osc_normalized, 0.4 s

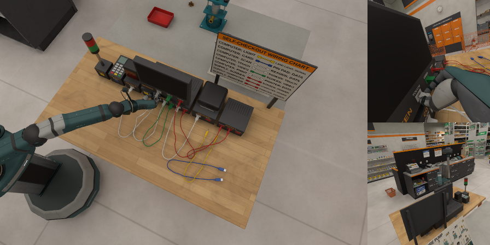R 618 707 989, -1 87 -50, 100 1 0, 3, tips 17 34 124, 16 59 126, 6 45 63. Base. Camera 992 262 2088, -15 31 -94, 91 43 0

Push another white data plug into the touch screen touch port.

[-0.005, 0.012, -0.002, 0.000, 0.000, 0.000, 1.00, 0.020, 0.134, -0.094, 0.029, -0.122, -0.095, 0.000, 0.000, 0.007, 0.000, 0.000, 0.000]
